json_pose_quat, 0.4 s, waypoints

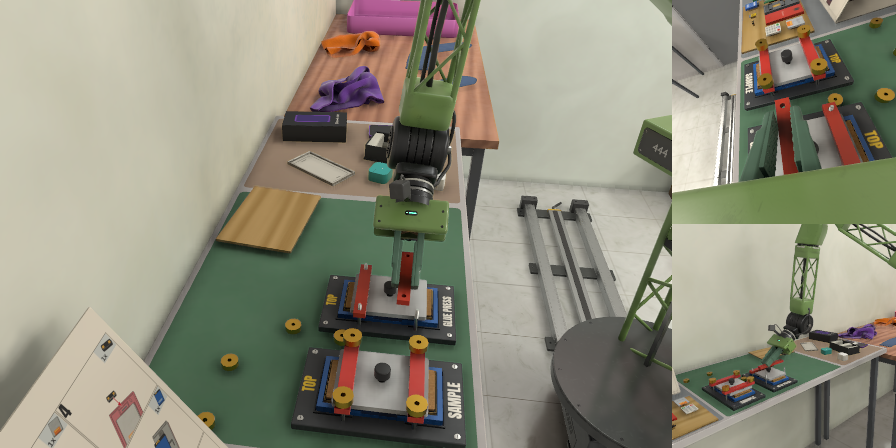R 817 97 901, 40 72 -57, 88 -48 0, 17. Base. Camera 1140 674 1470, -29 -77 -57, -94 34 0
{"arm": {"position": [0.817, 0.097, 0.901], "rotation": [0.235, -0.762, -0.451, -0.400], "gripper": 0.017}, "base": [0.000, 0.000, 0.000]}

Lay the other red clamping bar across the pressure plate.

{"arm": {"position": [0.795, 0.103, 0.892], "rotation": [0.238, -0.760, -0.455, -0.398], "gripper": 0.012}}
